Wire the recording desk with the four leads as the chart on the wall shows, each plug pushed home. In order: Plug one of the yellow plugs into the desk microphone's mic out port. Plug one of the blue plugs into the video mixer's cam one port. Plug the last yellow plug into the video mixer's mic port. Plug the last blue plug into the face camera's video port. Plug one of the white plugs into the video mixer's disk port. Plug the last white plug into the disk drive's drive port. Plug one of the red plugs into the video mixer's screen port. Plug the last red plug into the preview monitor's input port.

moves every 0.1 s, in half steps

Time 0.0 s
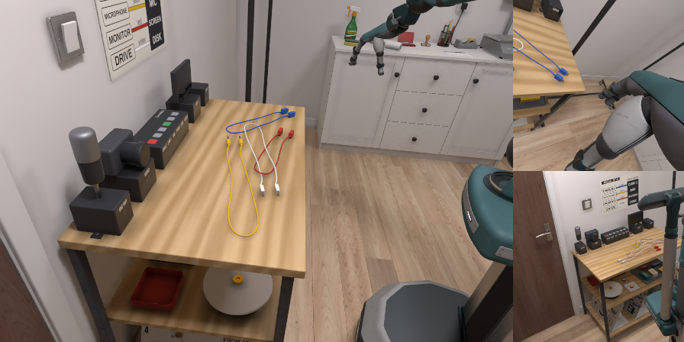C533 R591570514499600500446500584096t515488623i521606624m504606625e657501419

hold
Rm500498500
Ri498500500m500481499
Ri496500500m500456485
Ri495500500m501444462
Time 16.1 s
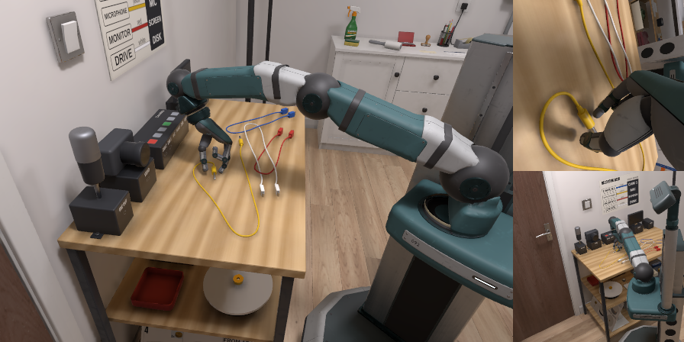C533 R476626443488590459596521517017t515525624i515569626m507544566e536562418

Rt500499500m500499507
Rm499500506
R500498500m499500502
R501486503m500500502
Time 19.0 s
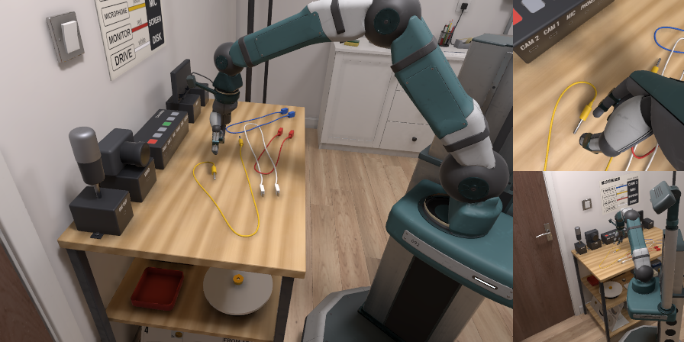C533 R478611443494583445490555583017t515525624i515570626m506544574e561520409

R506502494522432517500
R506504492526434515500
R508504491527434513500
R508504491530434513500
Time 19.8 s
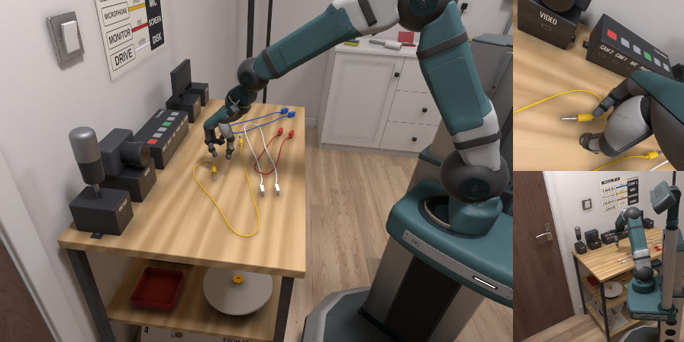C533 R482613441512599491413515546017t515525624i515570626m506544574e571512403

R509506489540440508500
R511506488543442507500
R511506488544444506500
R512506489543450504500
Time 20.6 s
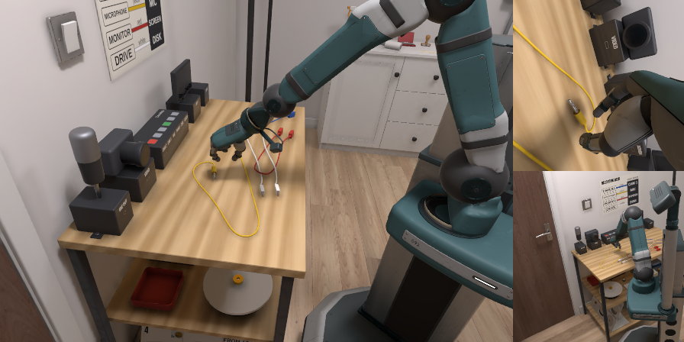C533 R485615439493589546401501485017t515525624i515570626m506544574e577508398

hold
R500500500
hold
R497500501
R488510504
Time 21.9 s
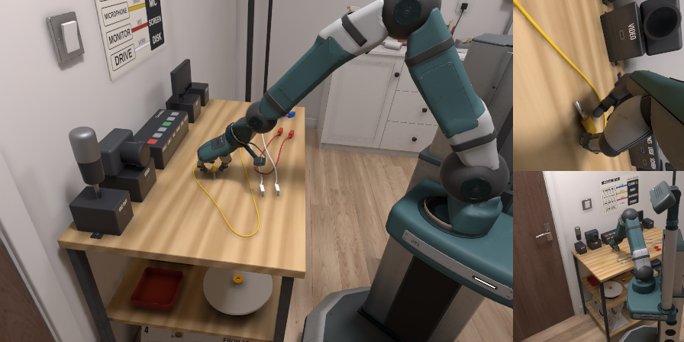C533 R476627444493588547401501483017t515525624i515569626m506544574e564516403

hold
hold
Rt500505500i500493500
hold
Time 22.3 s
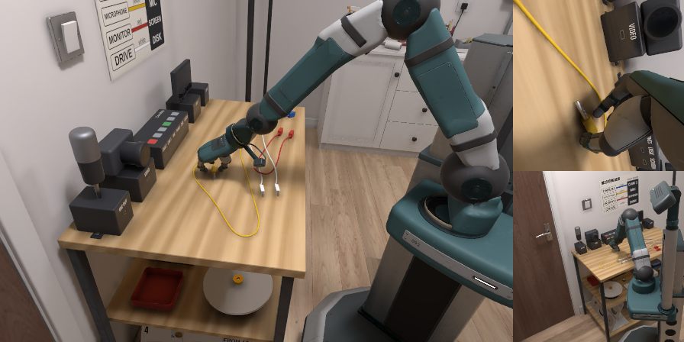C533 R476627444492588547401500483014t515527624i514568626m506544574e564516403

hold
Rt500504500i501491499
Rt500504500i501491499
Ri501491499
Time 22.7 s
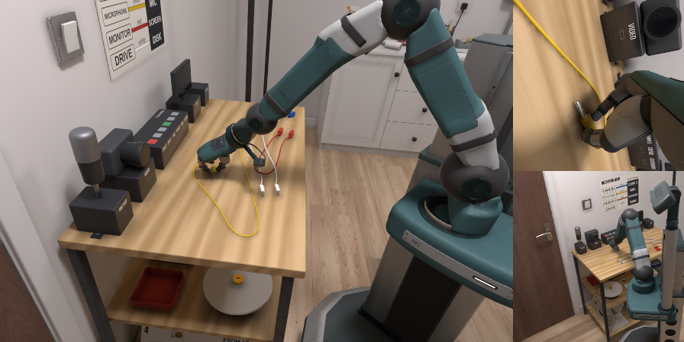C533 R475627444492588547401500483006t515532624i515562626m506544574e564516403

Rt500504500i501492499
Rt500504500i501492499
Rt500504500i501492499
Rt500502499i501494498
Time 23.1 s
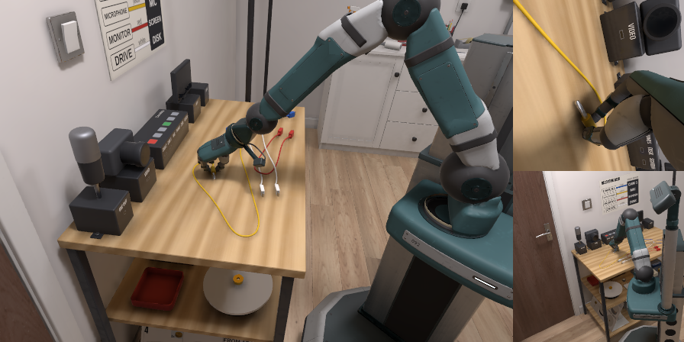C533 R475627444492588547401500483003t515534625i515559627m506544574e564516403

Rt501506498i502490497m500500498
Rt501511496i502486495m500500497
R503504499m500500497
Rt501512496i502486495m500500497
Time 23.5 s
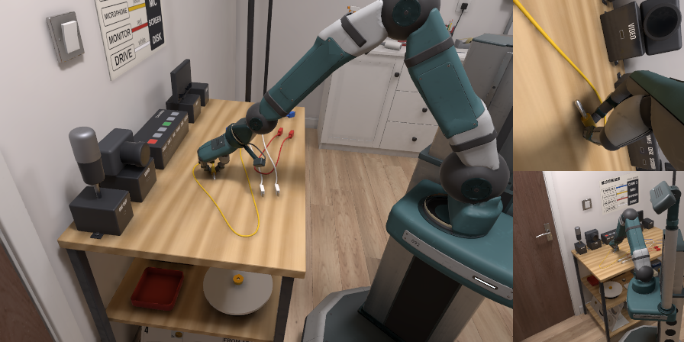C533 R475627444492588547401500483001t515535624i516558626m506544571e564516403

Rm500500497
Rt501511497m500500497
Rm500500497
hold
R502504501494506498500t501509497i502488496m500500497
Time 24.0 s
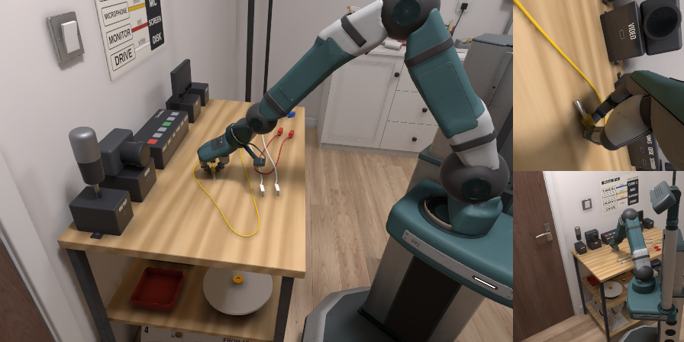C533 R475627444492588547401500483001t515535624i516558626m507544568e564516403

R501504503487514498500t501508498i502489497m500500497
R501504506479522498500t501507498i502490497m500500497
R501502506471532500500t501507498i501491497m500501497
R500504507467538499500t501506498i501492497
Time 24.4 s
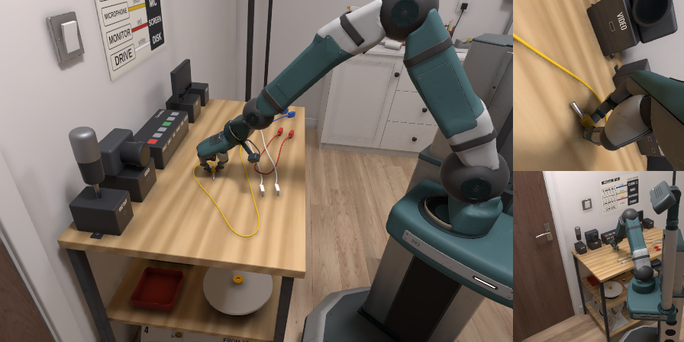C533 R475627444498594535400499499002t515534624i516557626m507544564e564517404

R502504508466542501500m500501500
R503504509466544504500i501493498m500500501
R504504508468544508500
R504504508470544509500i501494498m500499501
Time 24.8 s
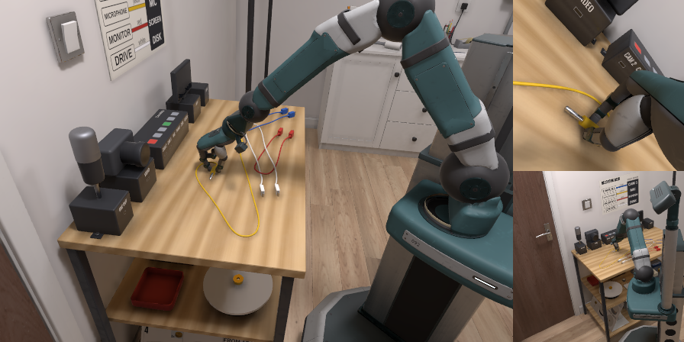C533 R475627445502599511404499529003t514533624i516557626m507545564e564517406

R504504508469544511500t502506499m500499501
R504504508472544513500
R507504507473544515500m500500501
R508504506472544520500
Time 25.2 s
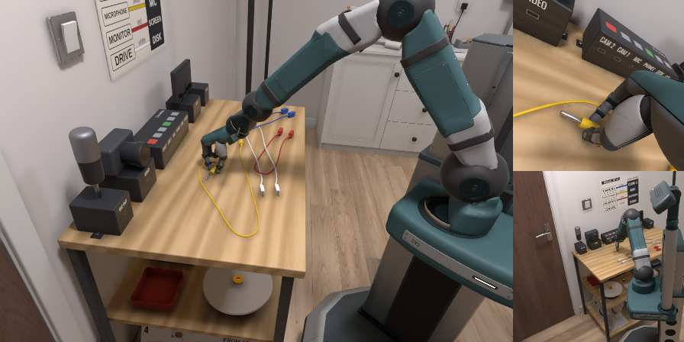C533 R476627445492599491419499558003t514533624i516557626m507544565e564517407

R508506503474544521500
R508506503474542524500
R508508503477540528500
R511508502477540530500
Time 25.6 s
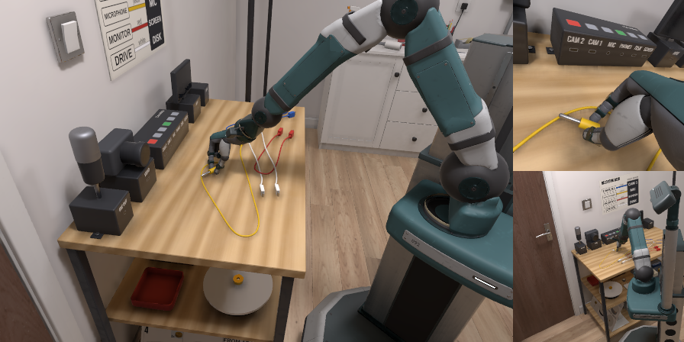C533 R476627446470593479440499580003t514533624i516557626m507544566e566516407

R512510501478538533500
R510512499480534537500
R507512500482530541500
R507512500483528544500
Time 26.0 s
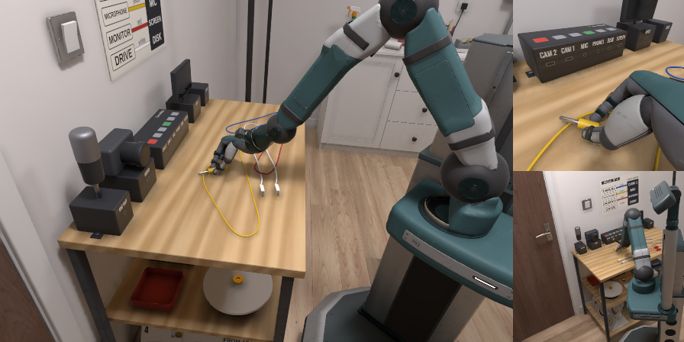C533 R477627445441578477462499593002t516534624i516557626m507544566e565517408

R507512500483526547500
R507514500485522548500
R506512499488516547500
R506512499489512541500
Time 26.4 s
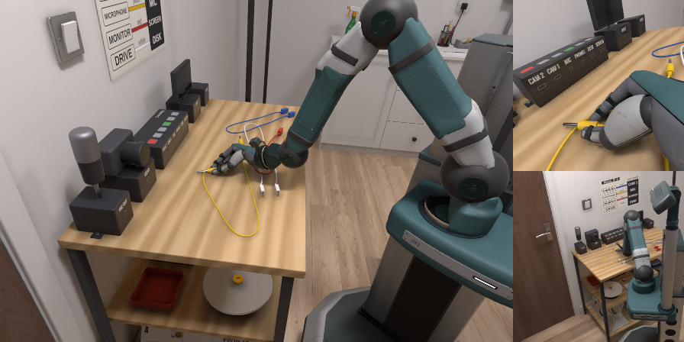C533 R477628446416551481478499597003t517533625i516557626m507544566e559523412

R504510498492508530500
R504508498495504518500
R503506499499502509500
hold
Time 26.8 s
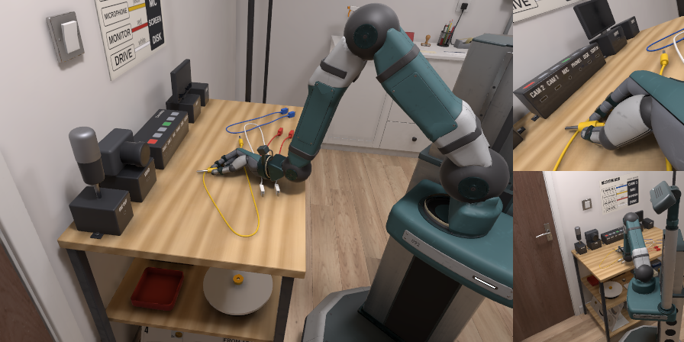C533 R477628445409537483481499598003t517533625i516557626m506545566e555528414

R501504498
hold
R501494498497500501500t499510497i501489497
R501474498t500514496i502486495m500500499
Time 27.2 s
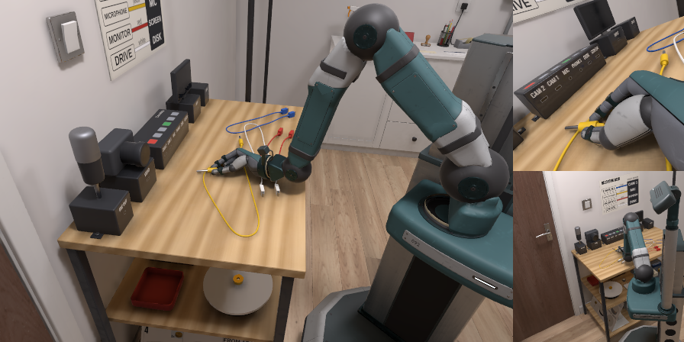C533 R477628445408537483481499598003t516533625i516557626m506545566e555528414

R499456497484504499500i502485495m500500498
R497448491463508497500t501510497i502489496
R495448482450512496500t500509497i501491497m500500498
R495450482446516495500t500507498i501492498m500500499
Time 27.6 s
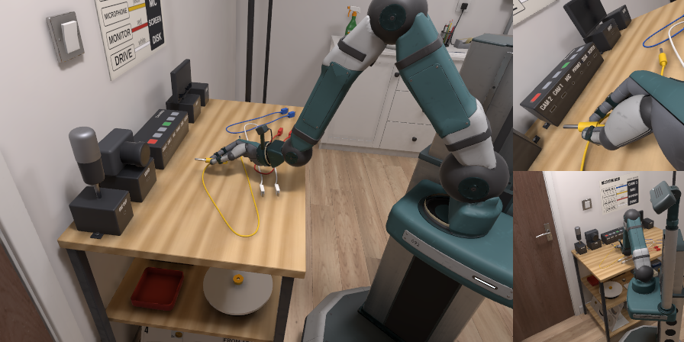C533 R477618443408534480487521597003t516533625i516556626m507545564e564518408

R496458485451516494500t500509497i501491497
R496470488466512494500t501510497i502489496
R498484492481508497500t501512497i502488496
R499492497t501511497i502490496
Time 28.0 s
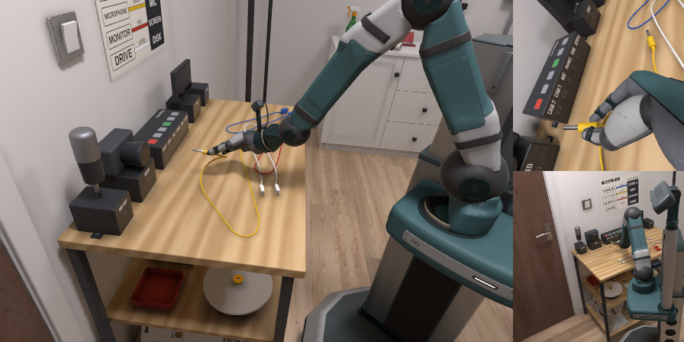C533 R476611441407531480496547588003t515533625i516556626m507545563e572512402

R500498500498500499500t501507498i501493498
hold
Rm500500501
R497502491497500501500
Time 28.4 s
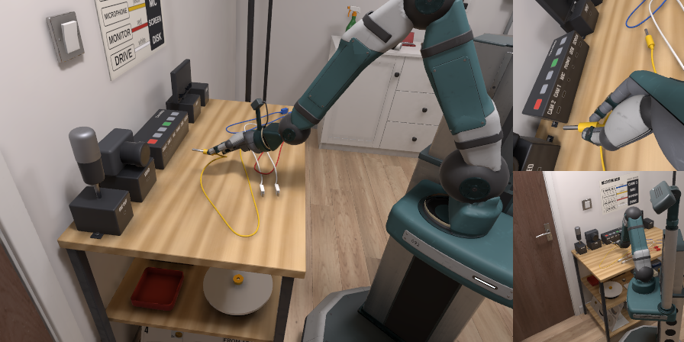C533 R476611441407531480497548588003t515533624i516557626m507545564e572511402

R491504474491500499500
R484508456482500498500
R477510434475500498500
R472512419471500497500
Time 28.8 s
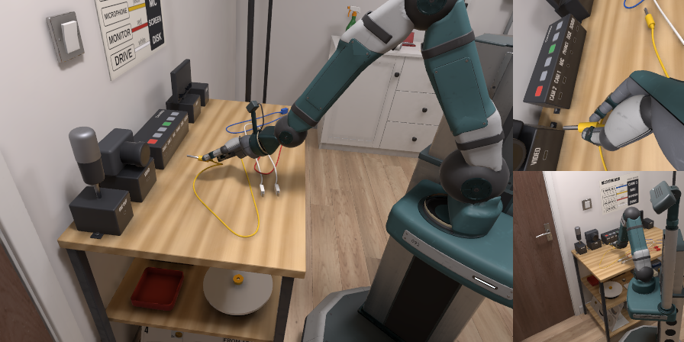C533 R473613432407529476498558582003t515533624i516557626m507545564e571511400

R469512410469502496500
R468514407467502495500t501509498i502491497
R468514404467504492500t501510497i502490496
R467514401468504491500t501511497i502489496m500500499
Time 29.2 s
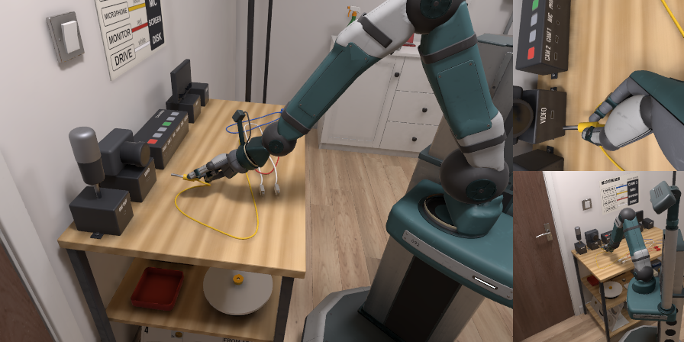C533 R466615413408527472502576565003t515533625i516556626m507545564e568512394

R467514401470504487500t501513496i501488495
R467514401472504488500t502514496i502487495
R468512404474506488500i502486495m500500499
R466512422479506488500
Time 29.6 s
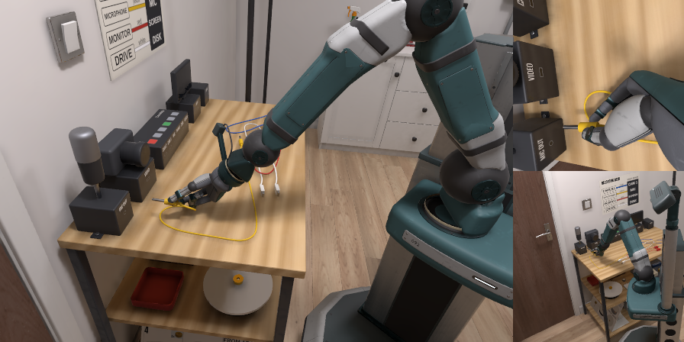C533 R460618393409528470511587548002t515533625i516556625m507545563e564514387

R460512449487504491500
R457512474493502496500t501512496i502488496
R462510492t501508498i501492498
R475506498t501507498i501494498m500500501
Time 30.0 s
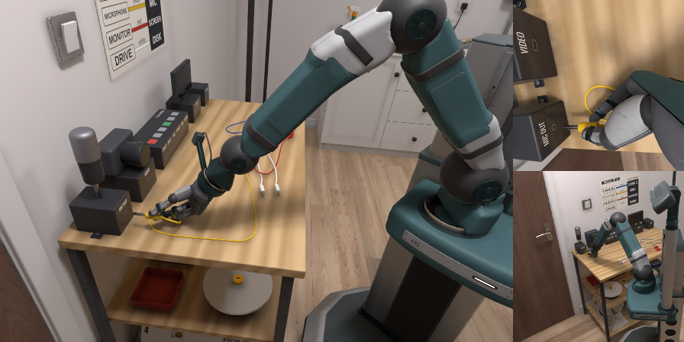C533 R451621386409530470516589542002t516533625i516556626m507545563e558518385

hold
Ri501493497
Rm500500501
hold
